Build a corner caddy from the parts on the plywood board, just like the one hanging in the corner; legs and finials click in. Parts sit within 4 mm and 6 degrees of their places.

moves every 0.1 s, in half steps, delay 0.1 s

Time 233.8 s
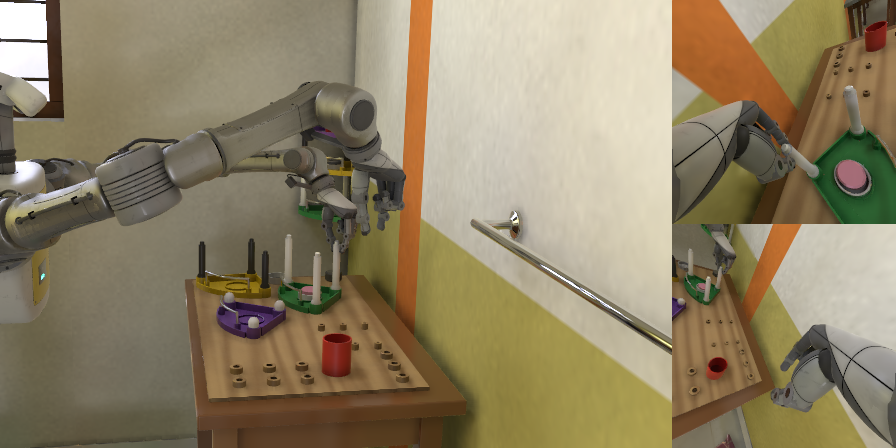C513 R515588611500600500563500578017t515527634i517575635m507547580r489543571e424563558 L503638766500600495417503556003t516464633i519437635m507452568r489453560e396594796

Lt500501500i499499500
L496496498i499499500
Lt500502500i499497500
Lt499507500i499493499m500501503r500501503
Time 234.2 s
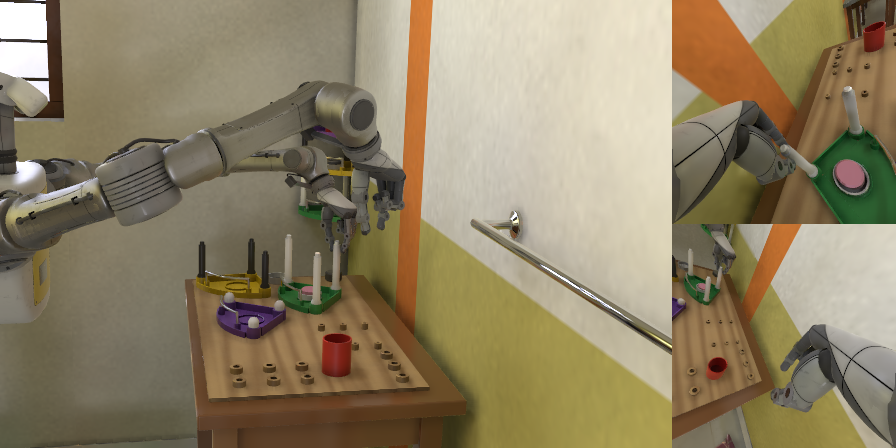C513 R515588611500600500563500578017t515527634i517575635m507547580r489543571e424563558 L503638766500600495417503556007t516466634i517434636m507452568r489453560e396594796

L498496500t499509500i500492499m500500505r500501505
L498488500t499505500i500494500m500503505r500501506
L496478500m500501507r500501506
L496464500m500499505r500501505e509478491
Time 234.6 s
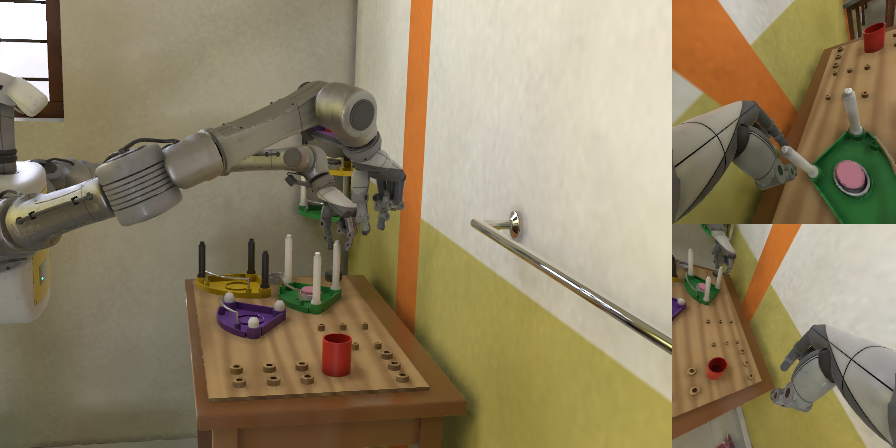C513 R515588611500600500563500578017t515527634i517575635m507547580r489543571e424563558 L503636766500600495417503556017t515473634i516426635m507454573r489455566e396593796

L496456498m500499505r500502504
L498460498t500500501
L498472500
L498484500m499500501
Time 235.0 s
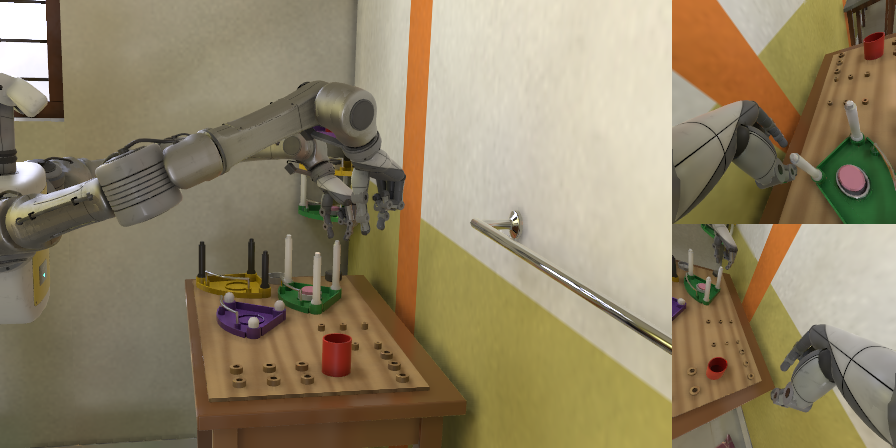C513 R515588611500600500563500578017t515527634i517575635m507547580r489543571e424563558 L503629766500600495417503556018t515473634i516425635m507453579r489457571e396589795

hold
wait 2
Lt500501500i500499500m500500501
Lt498509501i501490502m500500510
Lt496522502i501477502m499485537
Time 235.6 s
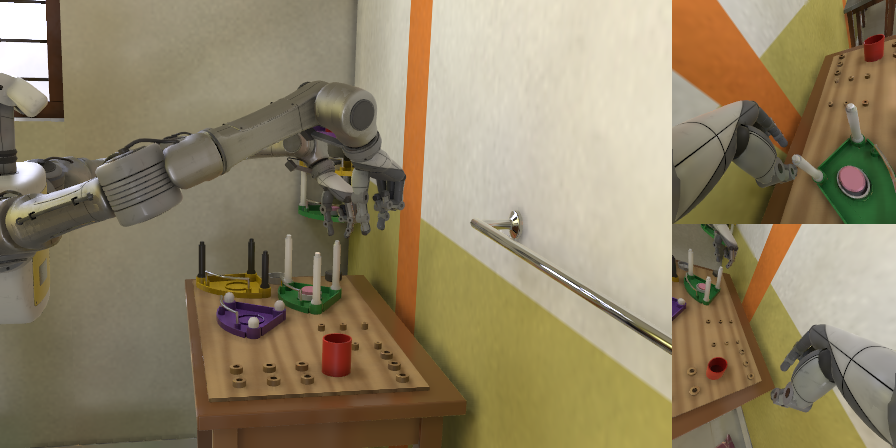C513 R515588611500600500563500578017t515527634i517575635m507547580r489543571e424563558 L503628766500600495417503556019t515474635i517424636m506453581r489457571e396588795

Lt496527500i505470500m498461550
Lt496527497i506476498m500440540
Li507486497m501457517
Lm502474502
